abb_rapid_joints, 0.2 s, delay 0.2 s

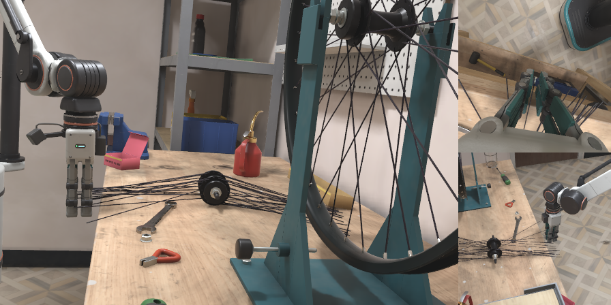R joints 4 24 136 2 90 -54, 564 -29 -5, 0 4 -100, -76 65 3, 13. Torso joints 18. Camera 1302 -673 275, -52 84 -15, 84 54 10
MoveAbsJ [4.3,24.0,136.5,2.4,90.1,-53.9], vmax, fine, tool0;
g_MoveTo 13.0;
Set_torso [18.3];

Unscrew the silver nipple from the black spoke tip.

MoveAbsJ [10.1,36.9,132.6,16.0,113.8,-62.0], vmax, fine, tool0;
g_MoveTo 0.0;
